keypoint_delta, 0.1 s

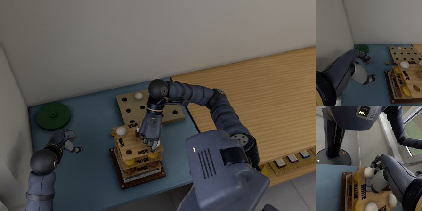R 50 985 632, 0 100 0, -17 0 -99, 20, tips 17 22 107, 17 71 107, 6 44 66, -10 42 58, -21 41 53. L -231 929 587, 48 81 35, 59 0 -81, 40, tips 15 -19 124, 24 -74 126, 6 -74 125, -10 -40 66, -21 -39 60. Base. Camera 1199, 5 77 64, 100 -7 0

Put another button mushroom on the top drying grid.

R499511499499500497501500506t500502499i500496499m500500500r500500500l500500500 L500500500503500496498500504t500500500i500500500m500500500r500500500l500500499
